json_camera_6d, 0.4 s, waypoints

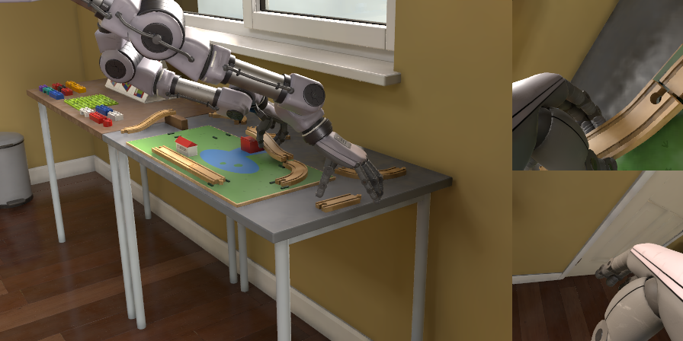R 192 47 1384, 4 94 33, 98 3 -20, 96, tips 15 -12 123, 26 105 124, 5 106 125, -16 106 122, -40 102 103. L 37 -80 1852, -16 78 60, -84 21 -50, 35, tips 15 -21 124, 23 -72 125, 5 -72 125, -12 -42 56, -28 -40 51. Base. Camera 1332, -4 -94 -33
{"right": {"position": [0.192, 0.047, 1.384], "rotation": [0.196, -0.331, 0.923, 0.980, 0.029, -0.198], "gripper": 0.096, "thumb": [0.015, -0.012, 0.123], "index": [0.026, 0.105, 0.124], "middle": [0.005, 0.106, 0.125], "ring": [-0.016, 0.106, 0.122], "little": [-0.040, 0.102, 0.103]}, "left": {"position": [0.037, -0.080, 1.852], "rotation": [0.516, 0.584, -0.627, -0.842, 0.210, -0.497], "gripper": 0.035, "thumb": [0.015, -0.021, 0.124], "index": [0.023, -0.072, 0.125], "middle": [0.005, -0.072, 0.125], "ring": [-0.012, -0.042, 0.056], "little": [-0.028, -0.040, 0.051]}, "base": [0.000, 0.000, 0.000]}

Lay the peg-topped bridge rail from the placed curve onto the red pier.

{"right": {"position": [0.192, 0.047, 1.384], "rotation": [0.196, -0.331, 0.923, 0.980, 0.029, -0.197], "gripper": 0.096, "thumb": [0.015, -0.012, 0.123], "index": [0.026, 0.105, 0.124], "middle": [0.005, 0.106, 0.125], "ring": [-0.016, 0.106, 0.122], "little": [-0.040, 0.102, 0.103]}, "left": {"position": [0.038, -0.072, 1.855], "rotation": [0.516, 0.583, -0.627, -0.842, 0.210, -0.497], "gripper": 0.020, "thumb": [0.015, -0.037, 0.121], "index": [0.022, -0.064, 0.123], "middle": [0.005, -0.064, 0.123], "ring": [-0.012, -0.042, 0.056], "little": [-0.028, -0.041, 0.051]}, "base": [0.000, 0.000, 0.000]}
